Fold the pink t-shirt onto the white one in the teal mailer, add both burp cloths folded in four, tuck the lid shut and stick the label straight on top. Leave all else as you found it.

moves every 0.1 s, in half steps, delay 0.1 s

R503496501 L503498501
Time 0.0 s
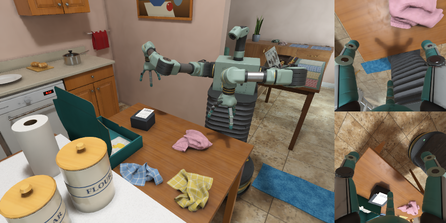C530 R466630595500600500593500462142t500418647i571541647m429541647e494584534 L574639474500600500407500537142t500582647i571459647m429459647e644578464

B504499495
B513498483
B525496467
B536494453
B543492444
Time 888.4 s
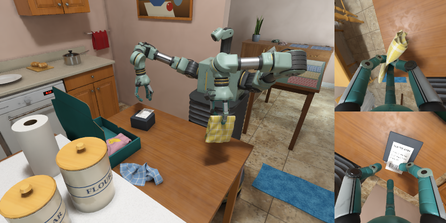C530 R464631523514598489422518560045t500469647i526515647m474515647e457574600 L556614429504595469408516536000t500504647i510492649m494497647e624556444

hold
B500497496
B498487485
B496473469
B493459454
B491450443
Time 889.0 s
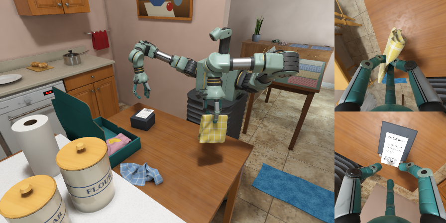C530 R458630535513599489425517565045t500469647i526515647m474515647e455574610 L544614436501595470410515542000t500504647i510492649m494497647e615556446

B491446439
B491449441
B493457450
B495470464
L512502487 B497484481
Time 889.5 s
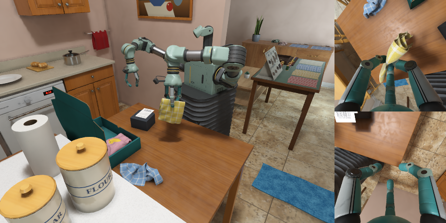C530 R437631585511598485440519578045t500469647i526516647m474515647e451574657 L501613471496595468421516559000t500504647i510491649m494497647e574556464

B500495490
B503498484
B506495469
B508491454
B510488442
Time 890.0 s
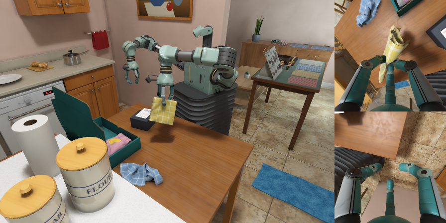C530 R436630596509599486447517583045t500469647i526516647m474515647e454574669 L490614476493595470426515565000t500504646i510491648m494497647e561556468

B511486433
B511485428
B511485427
B511486429
B511487433
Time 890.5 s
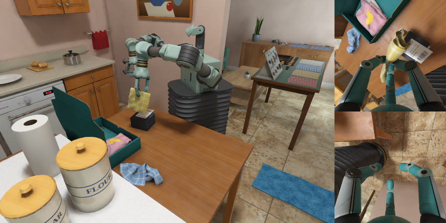C530 R432631634506598483469518594045t500469647i526516647m474515647e468574698 L455614505486595472444516582000t500504646i509491648m494497647e523556476

B510488442
B508491454
B505494468
B502497482
hold
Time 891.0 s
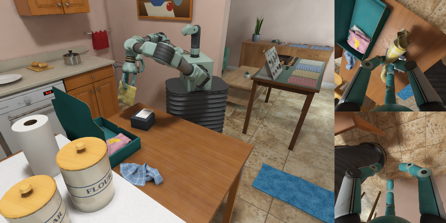C530 R435631659503598482486518597045t500469647i526516647m474515647e484574718 L435614528481595475460516590000t500504646i509491648m494497647e495556489

hold
hold
hold
hold
hold
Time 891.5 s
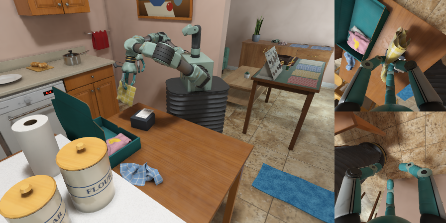C530 R436631659502598482487518598045t500469647i526516647m474515647e485574719 L436614528481595475460516590000t500504646i509491648m494497647e494556490

hold
hold
hold
hold
hold
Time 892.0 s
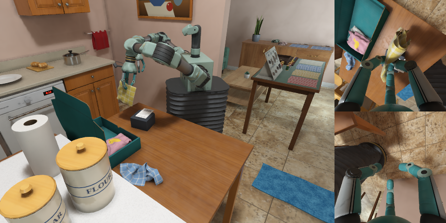C530 R436631659502598482487518597045t500469647i526516647m474515647e485574719 L436614528481595475460516590000t500504646i509491648m494497647e494556490

hold
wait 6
L501498497
L494498487498500501500
L483498475496500504500
L468500458492502506500
